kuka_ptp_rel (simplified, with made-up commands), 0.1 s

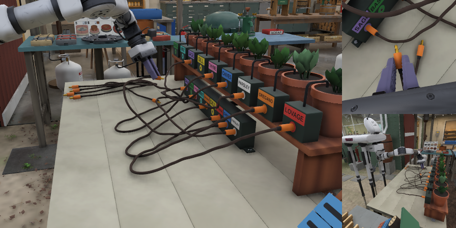R joints 12 108 -106 93 -100 89 120, 792 212 88, 40 -34 -85, -65 -76 1, 12. Torso joints 586. Base. Camera 545 -944 388, 24 90 -36, 97 -26 0

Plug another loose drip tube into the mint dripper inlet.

PTP_REL {A1 -0.28, A2 0.09, A3 0.42, A4 -0.88, A5 -0.40, A6 -1.47, A7 -4.13}
GRIP(0.2)
